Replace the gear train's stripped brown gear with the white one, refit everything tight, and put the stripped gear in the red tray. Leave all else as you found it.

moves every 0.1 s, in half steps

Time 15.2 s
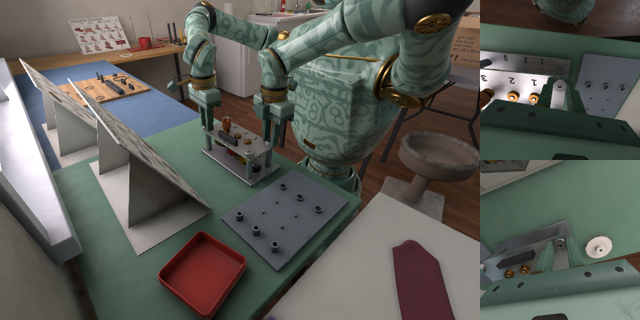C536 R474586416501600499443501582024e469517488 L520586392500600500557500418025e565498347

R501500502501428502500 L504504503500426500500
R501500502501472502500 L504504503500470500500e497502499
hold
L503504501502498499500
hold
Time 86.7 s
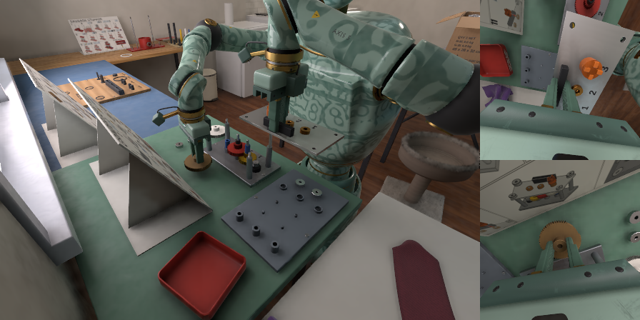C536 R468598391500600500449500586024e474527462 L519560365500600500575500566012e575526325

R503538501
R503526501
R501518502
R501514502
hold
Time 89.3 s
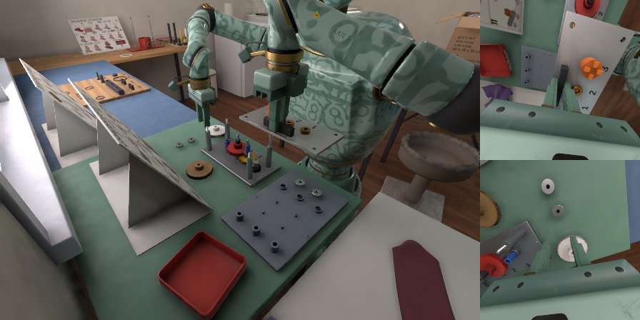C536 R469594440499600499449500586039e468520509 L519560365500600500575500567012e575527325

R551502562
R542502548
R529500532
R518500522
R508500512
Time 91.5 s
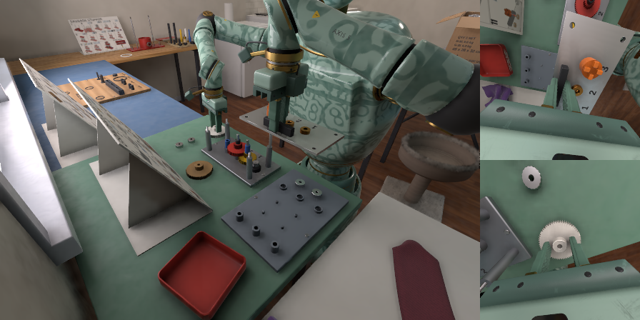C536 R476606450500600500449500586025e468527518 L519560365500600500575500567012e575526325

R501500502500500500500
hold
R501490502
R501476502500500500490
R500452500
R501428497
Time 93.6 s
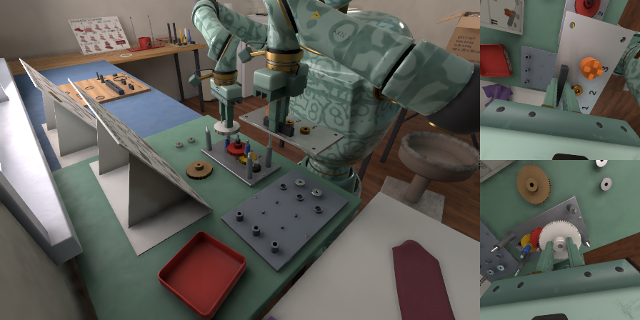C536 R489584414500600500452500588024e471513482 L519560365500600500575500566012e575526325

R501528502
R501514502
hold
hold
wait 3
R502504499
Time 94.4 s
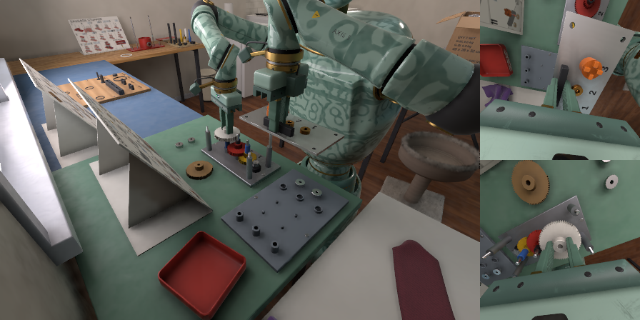C536 R489588414500600500452500588024e471515482 L519560365500600500575500567012e575526325

R502512499
R502516499
R501516502
R501512502
R501510502
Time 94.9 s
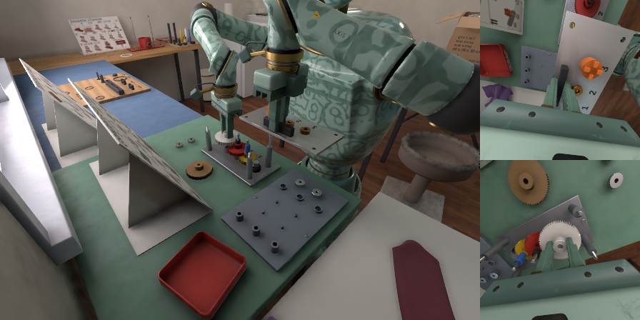C536 R489592413500600500452500588024e470518481 L519560365500600500575500567012e575526325

hold
R503500501500500500514
hold
hold
hold
hold
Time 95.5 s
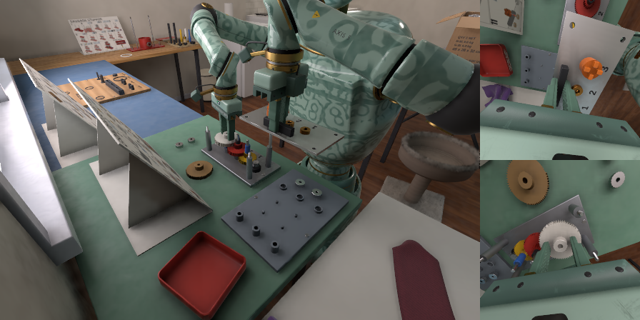C536 R489592413500600500452500588038e470518481 L519560365500600500575500567012e575526325

R501486502
R501474502
R501460502
R501454502
R500452500
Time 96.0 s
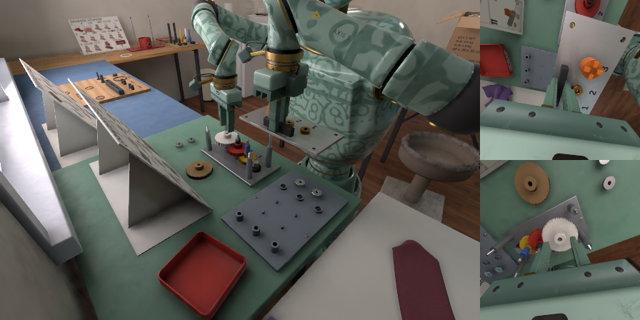C536 R489584413500600500452500588038e471514482 L519560365500600500575500567012e575526325

R503458501
R503470501
R501482502
R500490500
hold
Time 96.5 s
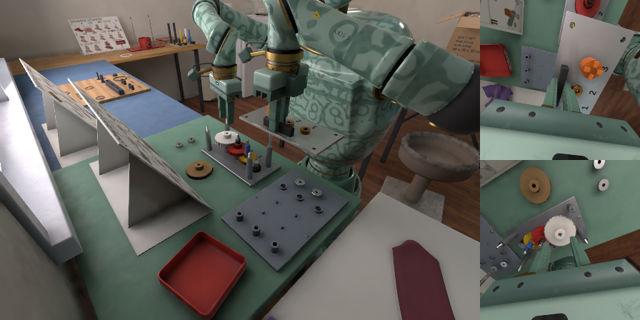C536 R489578413500600500452500588038e472511483 L519560365500600500575500567012e575526325

hold
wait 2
R489498514
R474496533501498502500 L500496504
R455496554500496500500 L488496517
R441498570500494500500e495498576 L476496532
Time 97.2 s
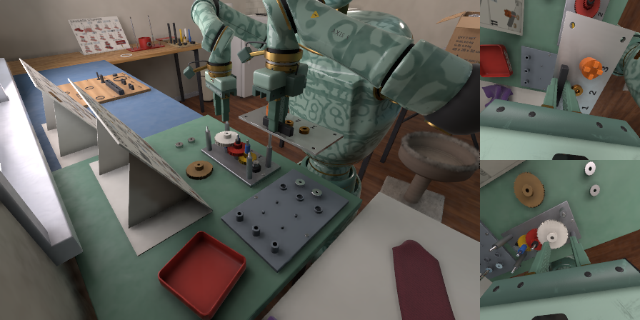C536 R484578419500600500451500587038e471511490 L518560366500600500575500567012e574526325

R436506583500492500500 L458496550
R441516587501492502500 L447494564
R452530584501492502500 L442496571
R467540577500494500500 L442496571
R480542563500494500500 L442496571
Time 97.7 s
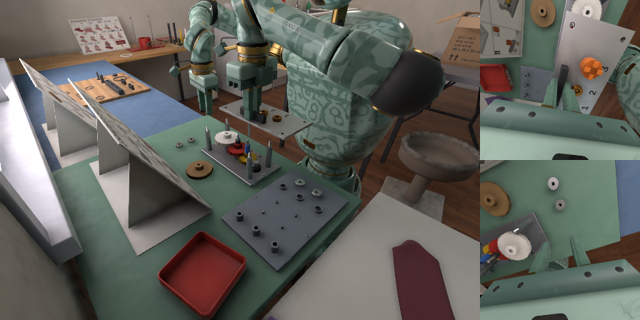C536 R470584440500600499445501583038e471515512 L504560382501600500574500567012e557524337

R486536549 L442496571
R492524533503498501500 L446496567
R496514520 L452502560
L463514543
R501500502 L478524527
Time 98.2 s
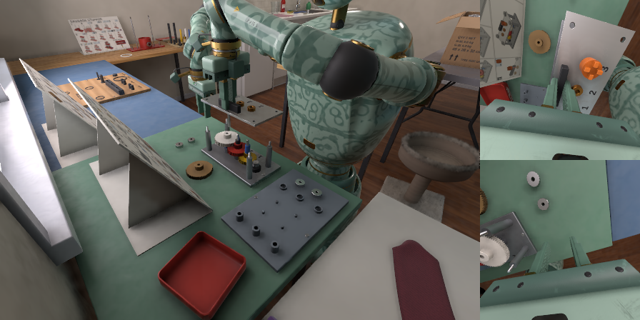C536 R467590448500600500443500582038e471519519 L491561397501600499575500567012e543525352

L491524513
L500518504
L503506501
hold
hold
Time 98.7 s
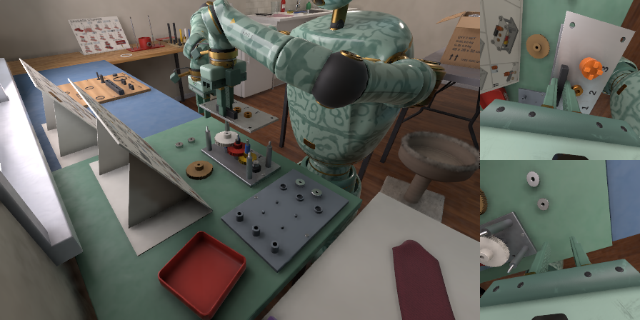C536 R467590448500600500443500582038e471519519 L489566399500600500575500566012e542528352

hold
hold
L502502499
L504508498
R501500502 L504510498
L503510501
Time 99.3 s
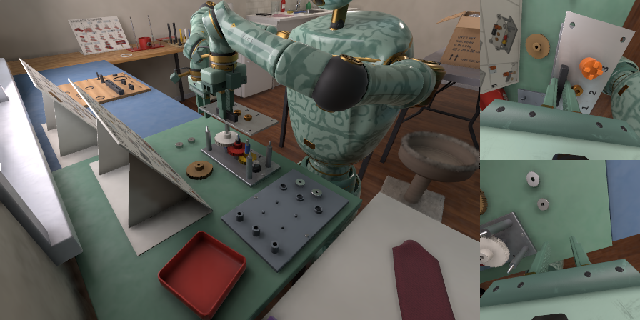C536 R467590448500600500443500582038e471519519 L489568398500600500575500567012e542530352

L501510502
L501510502
L503508501
L503506501
L503502501
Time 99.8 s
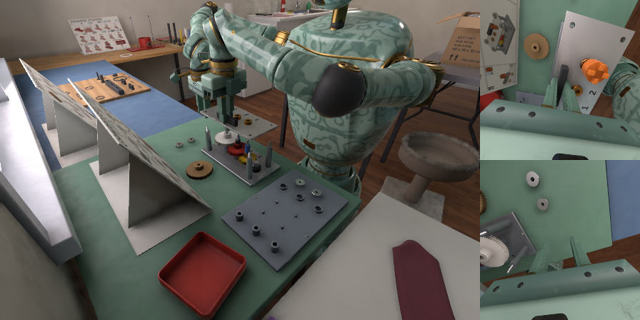C536 R467590448500600500443500582038e471519519 L489571398500600500575500567012e541532351

hold
hold
L503488501
L503480501
L501476502
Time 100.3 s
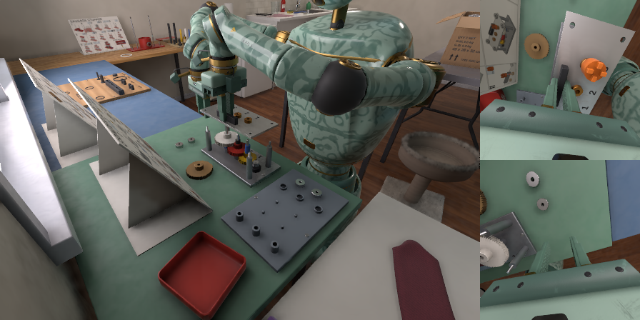C536 R467590448500600500443500582038e471519519 L490570398500600500575500566012e542531351

L501476502
L503478501
L503484501
hold
hold
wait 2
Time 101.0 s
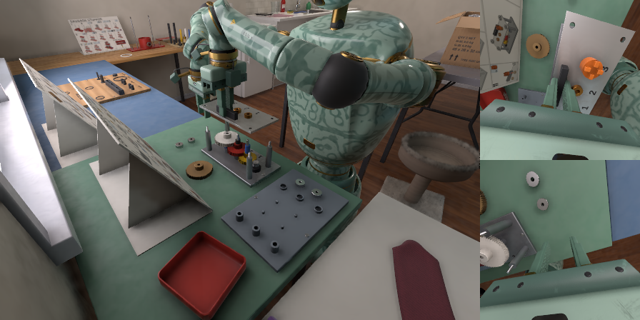C536 R467590448500600500443500582038e471519519 L489566398500600500575500567012e542529352

hold
L502500499
L503506496
L504508498
L503508501
L501508502
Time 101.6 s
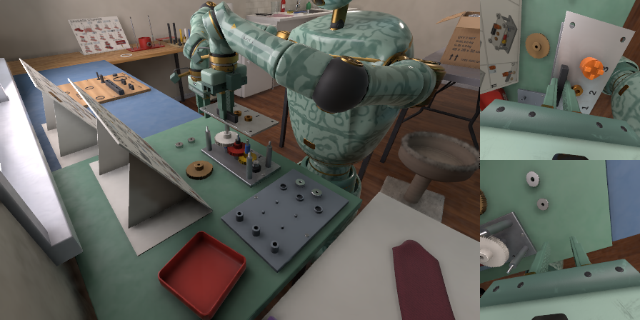C536 R467590448500600500443500582038e471519519 L490569398500600500575500567012e542530351

L501510502
L503510501
L503506501
L502502499
hold
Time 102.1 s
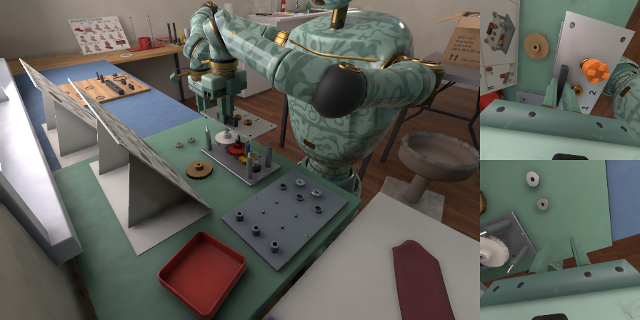C536 R467590448500600500443500582038e471519519 L490572398500600500575500567012e542533351

hold
hold
L503488501
L503480501
L501474502
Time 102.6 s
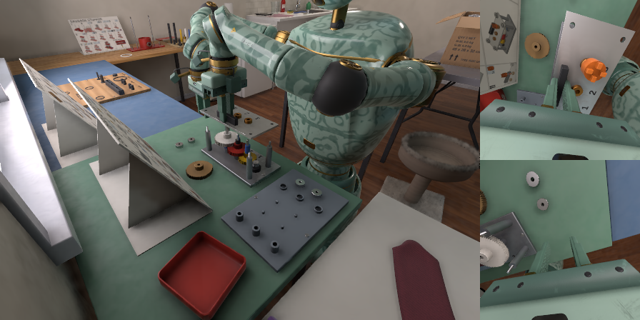C536 R467590448500600500443500582038e471519519 L490570398500600500575500566012e542532351

L501476502
L503480501
L503484501
hold
hold
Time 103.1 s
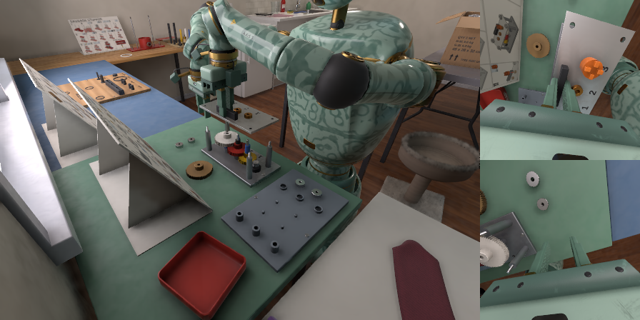C536 R467590448500600500443500582038e471519519 L490566398500600500575500567012e542529352

hold
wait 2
L502500504
L501506506
L503508505
L503508501
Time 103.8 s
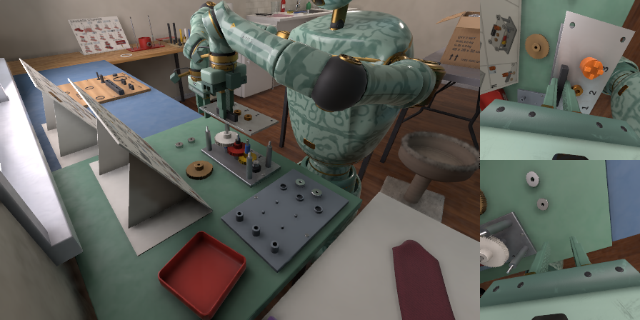C536 R467590448500600500443500582038e471519519 L489568399500600499575500566012e542530352

L502508499
L503510501
L501508502
L501506502
L503502501
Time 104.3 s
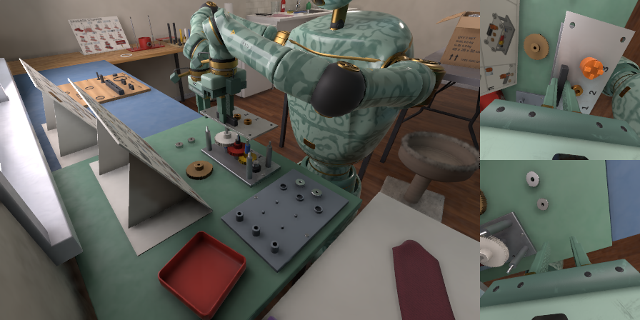C536 R467590448500600500443500582038e471519519 L489571399500600500575500567012e541532351

hold
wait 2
L501498502
L501502502
L503506501
L502506499
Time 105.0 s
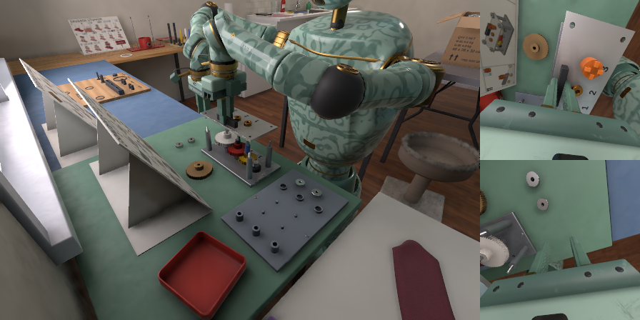C536 R467590448500600500443500582038e471519519 L489573399500600500575500566012e541534351

L502506499
L501506502
L501508502
L503506501
L503506501
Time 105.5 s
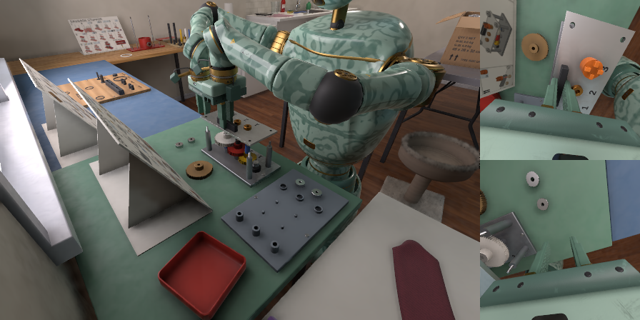C536 R467590448500600500443500582038e471519519 L489576398500600500575500566012e541536351

L503506501
L503506501
L503506501
L501508502
L501508502
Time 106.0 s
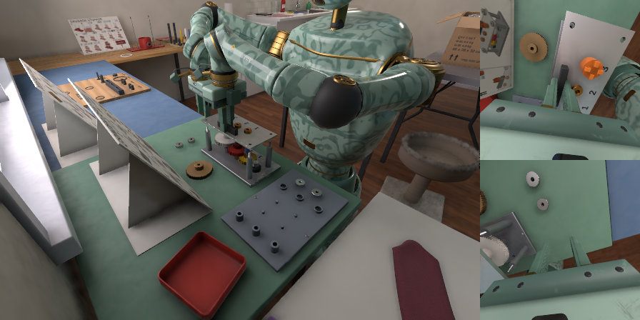C536 R467590448500600500443500582038e471519519 L489579398500600500575500567012e541538351

L503506501
L502506499
L502506499
L503506501
L503506501
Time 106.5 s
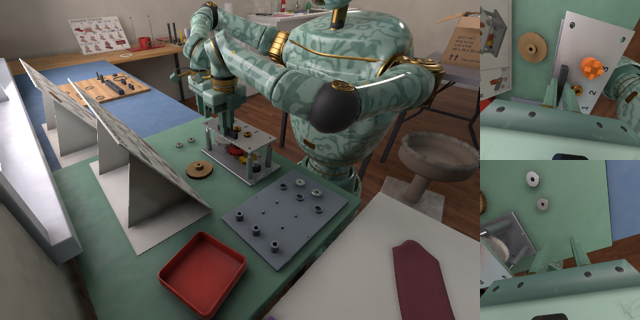C536 R467590448500600500443500582038e471519519 L489582398500600500575500566012e541540350

L503506501
L503506501
L503506501
L503508501
L503508501
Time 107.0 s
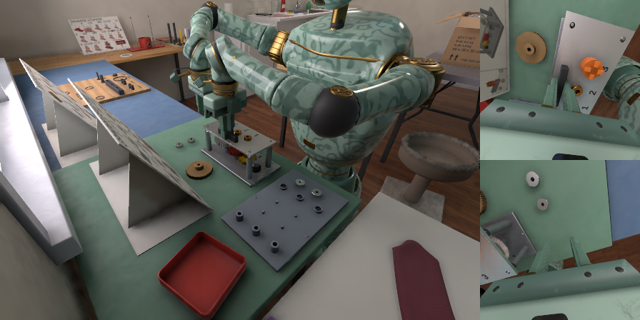C536 R467590448500600500443500582038e471519519 L490585398500600499575500566012e541543350

L500506500
L500506500
L503506501
L503506501
L503504501
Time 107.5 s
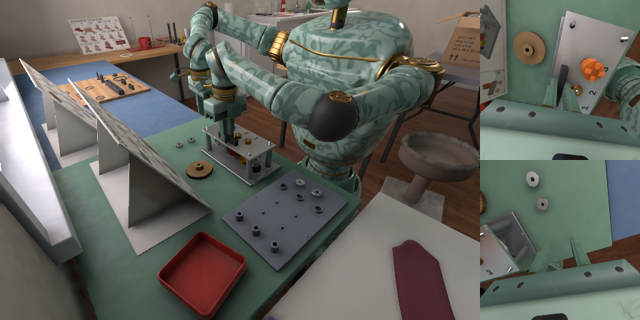C536 R467590448500600500443500582038e471519519 L490587398500600500575500566012e541545350

hold
hold
L500496500500500500500
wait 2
L503496501
hold
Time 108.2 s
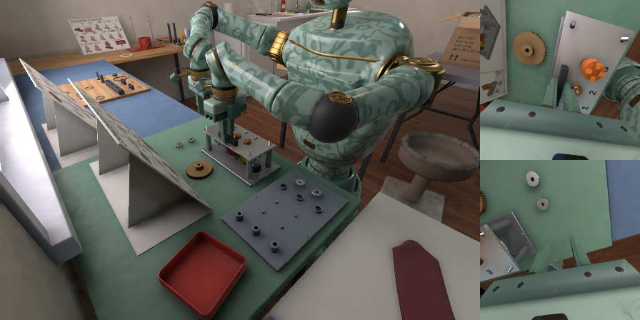C536 R467590448500600500443500582038e471519519 L489587398500600500575500566012e541545350

hold
L503498501500500500511
hold
L502500499
L500500500
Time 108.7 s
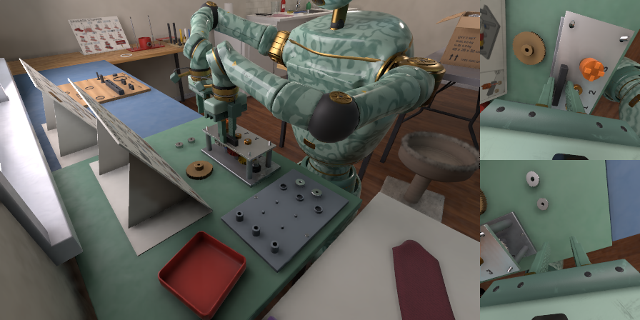C536 R467590448500600500443500582038e471519519 L490587398500600500575500566023e542545350

L500496500
L501480502
L503464501498498501500
L505450497498494501500
R499500498500502500500 L512446492500486500500
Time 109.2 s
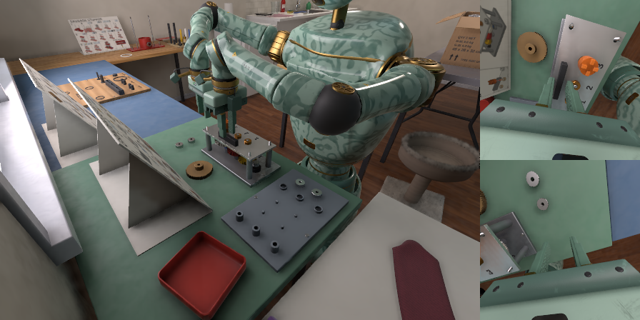C536 R467590448500600500443500582038e471519519 L490581398500600500574501568023e542540350

R491504491500508500500 L535460476500456500500
R481510480500516500500 L560484459500424500500
R476514474500522500500 L579500443500402500500
R472516471500526500500 L587506437502390499500
R471516472498526501500 L591508437502384499500
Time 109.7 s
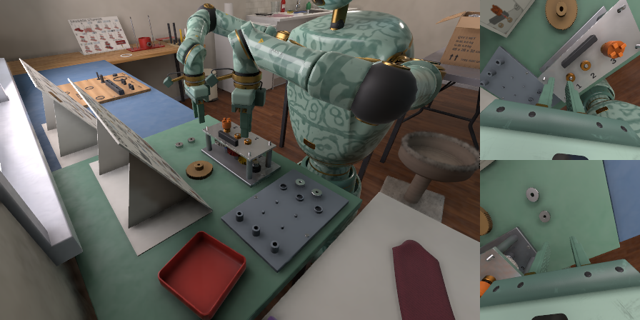C536 R462593443500600501456500590038e469521513 L505577387499600500515501599023e556528336

R470516470498526501500 L591512439502382499500
R471516470499526503500 L585518447499384498500
R473516473501524502500 L578524455499384498517
R479512479500518500500 L573530466500382500500
R485508487498512501500 L568536475502384499500
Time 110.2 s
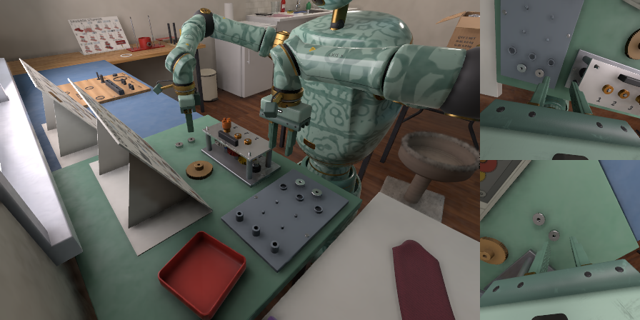C536 R455598436500600501477499597038e467524505 L526582375499600499421500561040e578521325

R492502493498506501500 L566540481502384499500
L560542486500386500500
L546540489500396500500
L530536494500408500500
L516526496500432500500
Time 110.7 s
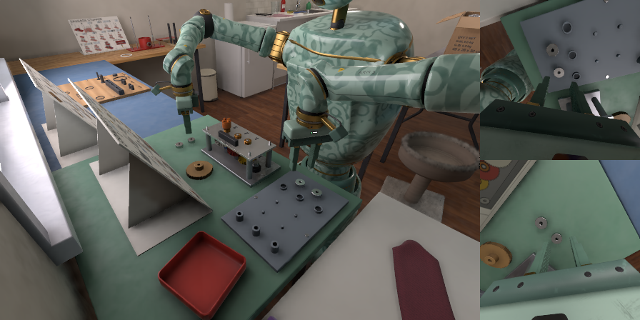C536 R454598435500600500479500598038e466524504 L539593371499600500405499469040e589520322

L506518499500456500500
L500508500500478500500
hold
hold
hold
hold
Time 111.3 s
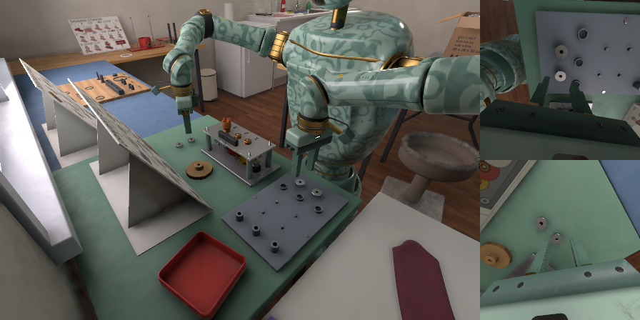C536 R454598435500600500479500598038e466524504 L540595371499600499414499450040e589520322

R505512497 L501512502
R508524494 L501524502
R507532492 L500532500e487510500
R507532492500502500500 L500532500e489512501
R504530496 L500530500
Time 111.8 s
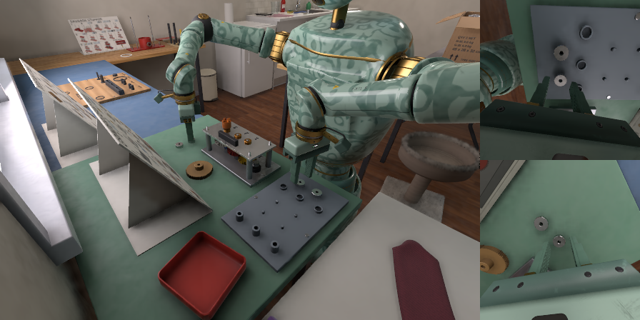C536 R455604433500600500480500598038e466527502 L540601371500600499413499450040e587522322

R504528498 L500528500
R502522499 L500522500
R500514500500500500481 L501512502500500500480
R501506502 L501504502
hold
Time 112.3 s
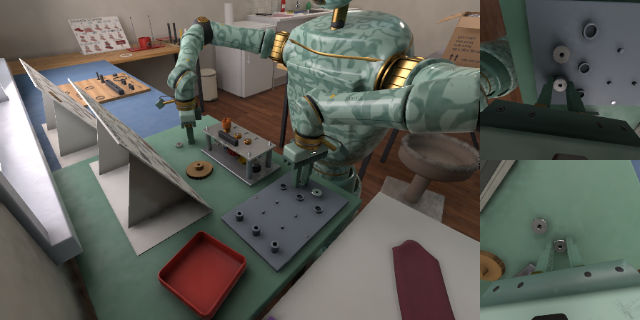C536 R455609433500600500480500598024e465530501 L540606371500600499413499450025e585525321

hold
R501500502500498500494 L500498500500500500493
R501484502 L500484500500494500504
R503464501500494500500 L500464500500482500500
R504436500500478500500 L501446502500444500500
R511418499500462500500 L499440503500404500500
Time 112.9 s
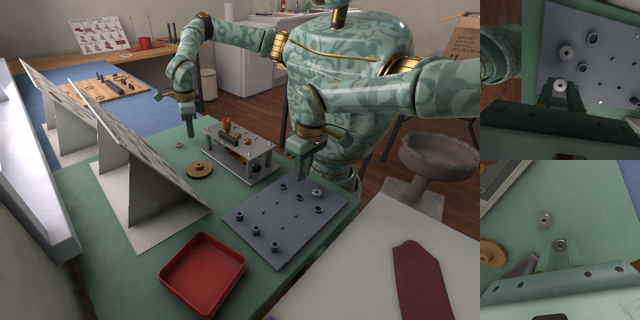C536 R456600433500600500469500595024e466526502 L539598371500600499431499428025e587520322

R532410497500454500500 L485438505500384500500
R553408494501450502500 L469440509500380500500
R570416492503452501500 L453442514501380502500
R581428491502454499500 L444444517501380502500e469450540
R589448490501458497500 L435448517501380502500e460470536
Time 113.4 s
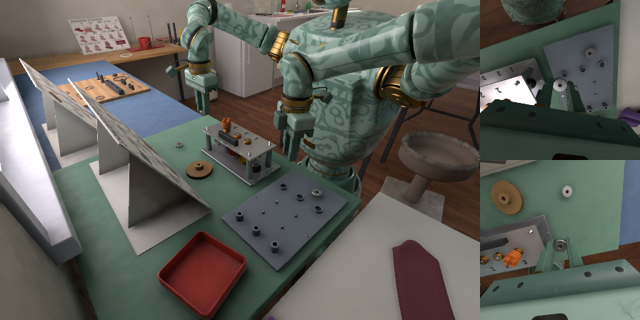C536 R472579431499600500433500574024e470513503 L528583374500600500532500405025e583503332

R589468490501462497500 L431456519501380502500e456480533
R576484491500470500500 L425468519501382502500e448488535
R562494494500478500500 L426476521499388503500e443494537
R542498495499488498500 L434486519498404501500e449494537
R530498497499492498500 L444492517501422502500
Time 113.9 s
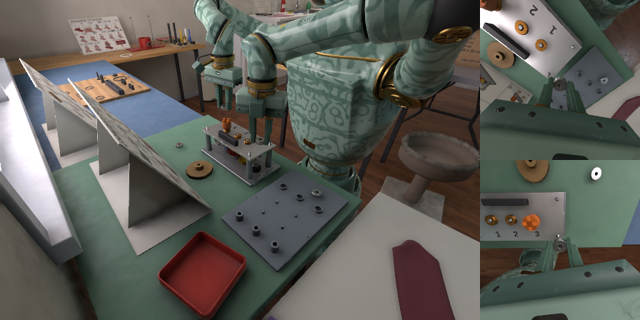C536 R487576429499600500419499559024e472509500 L511576378501600499594499467025e569500341

L461496511501448502500
L478498504499468503500
L492500502
L498500501500496500500
hold
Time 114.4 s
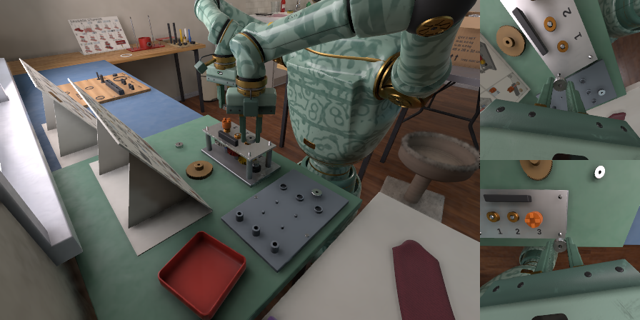C536 R488576429500600500418500557024e472509499 L505576379500600500600500494025e565498346

hold
hold
R502510499500484500500 L502508499500476500500
R499522498500470500500 L501518497500454500500
R499530498501470502500 L499524498500454500500
R500528500501480502500 L499526498499468503500
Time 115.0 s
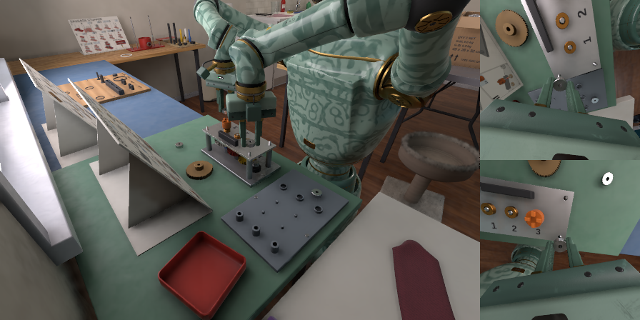C536 R488579429500600500411500546024e471511498 L505579379501600500599499515025e564497348

R501522502500490500500 L500522500499484503500
R501516502 L503516501
R500514500 L501514502
R502512499500500500500 L500512500
R502512499 L502512499
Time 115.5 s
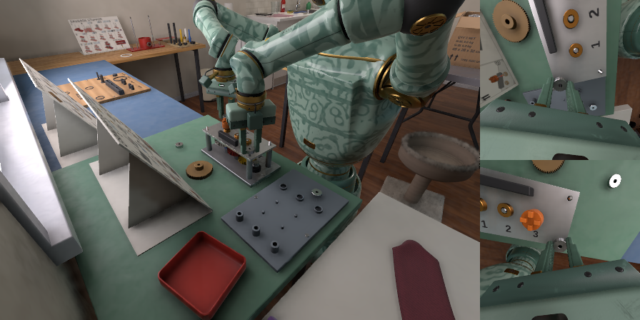C536 R488585429500600500408500540024e470513497 L505584379500600500597500525025e563498348

R500510500500508500500 L502510499500508500500
R500504500500548500500e501498497 L500504500500548500500
R500502500500592500500 L503502501499592498500
R500502500500616500500 L503502501499616498500
R500502500498620501500 L503502501502620499500
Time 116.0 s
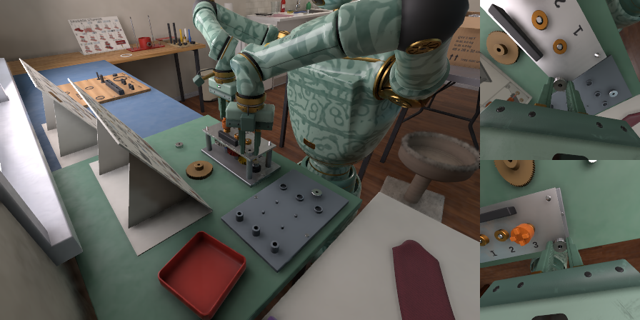C536 R488586429500600500434500575024e470514497 L505585379500600499598500482025e562505343

R500502500498622501500 L503502501501622497500
R502502499497624499500 L502502499501624497500
R502502499497622499500 L502502499501622497500
R502502499497622499500 L502502499500622500500
R502502499498622501500e496510497 L502502499500622500500
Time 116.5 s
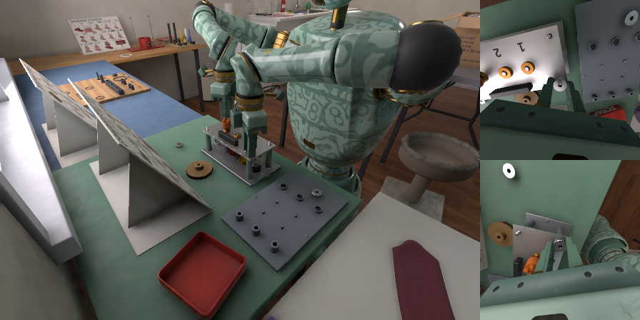C536 R488586429500600500546500589023e468517498 L505585379500600500518500402025e561518336

R499502498500622500500 L502502499499622498500
R499502498498622501500 L502502499499620498500
R499502498498622501500e497510504 L501502497500622500500
R499502498498622501500 L503502496500622500500
R499502498498622501500 L503502496500622500500
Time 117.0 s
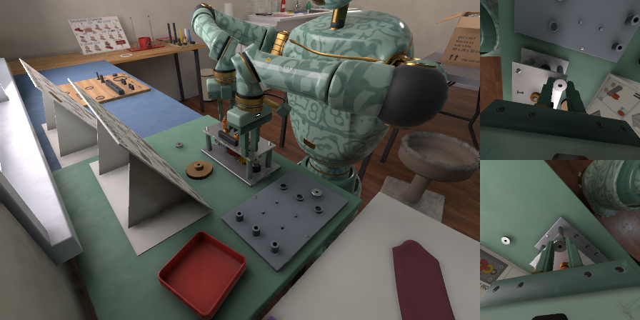C536 R488586429500600501600500501023e468519497 L505585379500600500421500438025e560529333

R499502498498622501500 L501502497497622499500
R499502498498622501500 L500502496498622501500
R499502498498622501500 L500500496498622501500
R499502498498622501500 L500500496498622501500
R499502498498624501500e496512502 L500500496498622501500
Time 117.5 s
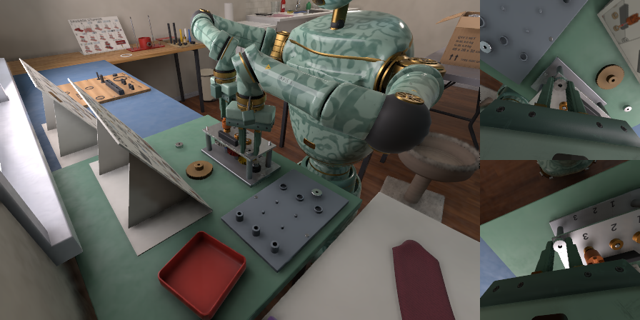C536 R488586429500600501556501417023e466524498 L505586379500600500405500531025e559540332

R499502498498622501500 L500500496498622501500
R499502498498622501500 L498500496498622501500e492552506
R499502498498622501500 L498500496498620501500
R497502499498624501500 L498500496498622501500e495536507
R497502499498622501500 L498500496498622501500e498520505
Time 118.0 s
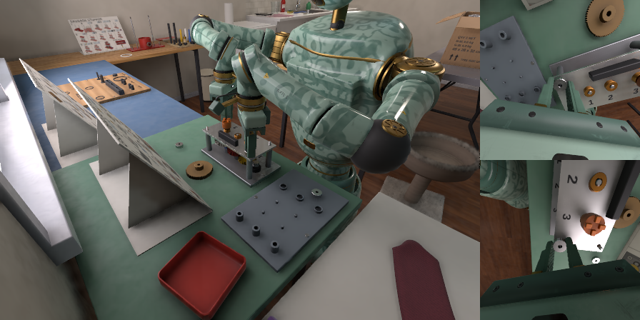C536 R488586429500600501443501418023e465528497 L505586379500600500494500600025e557551333

R497502499496622502500 L498500496498624501500e501506502
R499502498496614502500 L498500496498614501500e500502500
R499502498498574501500 L498500496498572501500
L498500496498528501500
R499502498500506500500
